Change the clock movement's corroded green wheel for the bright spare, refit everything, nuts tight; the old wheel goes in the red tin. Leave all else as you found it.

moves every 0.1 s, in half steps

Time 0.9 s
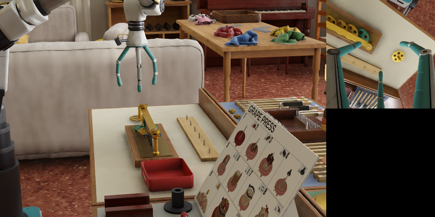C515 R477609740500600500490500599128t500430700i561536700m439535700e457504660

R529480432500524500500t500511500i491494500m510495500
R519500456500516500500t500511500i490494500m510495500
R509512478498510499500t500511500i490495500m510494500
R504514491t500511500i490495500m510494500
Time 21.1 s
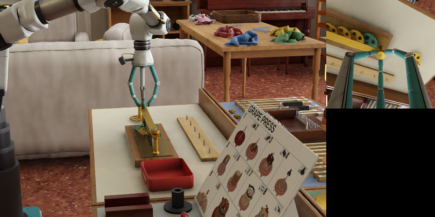C515 R481626731500600500500500600025t500481700i517509700m484509700e461517652

R497498501500408500500t500505499i493497498m503498499
R497498501500374500500t500510498i487493496m508496497
R497498501500356500500i488491496m510496496
R499498502500350500500i490490496m511497496
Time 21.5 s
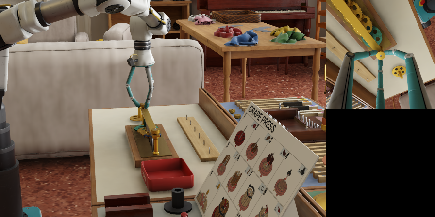C515 R481626731500600500440500580022t500483700i515510700m484508699e462521650

R499498502500348500500m512497496e505528487
R497498501500348500500t500509497i489490496
R497498501500346500500
R498498499501346498500i488489495e503518493
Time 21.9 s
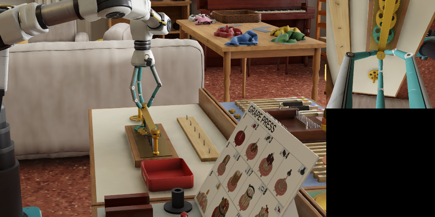C515 R481626731500600500400500510022t500483699i515510700m485509699e463525649

R498498499501346498500m512496496
R498496499501348498500
R498498499500348500500t500510497i486488494m514494495
R500498500500348500500t500511497i485487494m515494495
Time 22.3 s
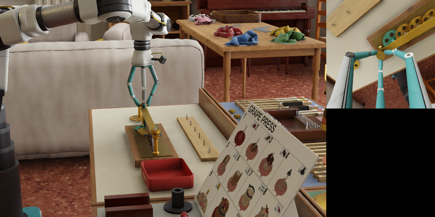C515 R481626731500600500425500434022t500483699i515509700m485509699e463528647

R499498502500346500500m516494495e503522493
R499498502500346500500i487487495
R500496500501346498500
R500498500501346498500e501516492
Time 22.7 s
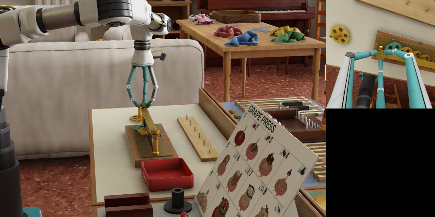C515 R481626731500600500498500400022t500483699i515509700m485509699e464531647

R499498502501348498500
R499498502500348500500
R499498502500348500500e501514496
R501498503500346500500
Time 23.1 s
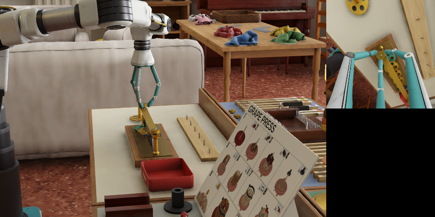C515 R481626731500600500572500430022t500483699i515509700m485509699e464533646

R499498502500346500500i487487494m516495494
R499498502500346500500
R499496504500348500500e501512496
R499496504500348500500
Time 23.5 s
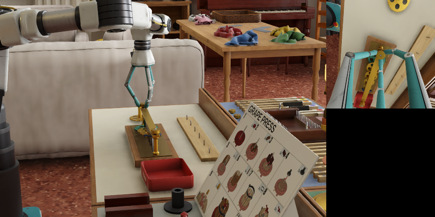C515 R481626731500600500600500505022t500483699i516508700m486509699e464535645

R499498504500346500500
R499498504500346500500e501510498
R497498503500354500500
R497496503500392500500
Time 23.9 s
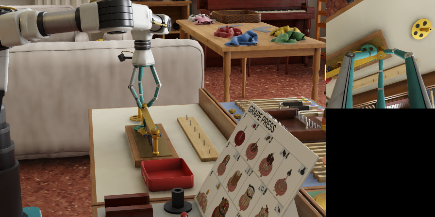C515 R481626731500600500565500576022t500483699i516508700m486509699e464536645

Ri485489494m514495495
R497498503500472500500
hold
hold
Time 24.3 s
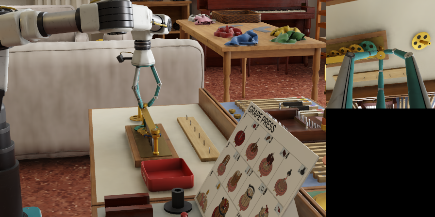C515 R481626731500600500550500586022t500483699i516508700m486509699e464537645

hold
R497498503500504500500t500509497i489492496m510495496
R497498503500506500500t500503499i496497499m503498499
R497498503500510500500t500499500i501500500m500501500
R495498502500520500500t500499500i501501500m499501500
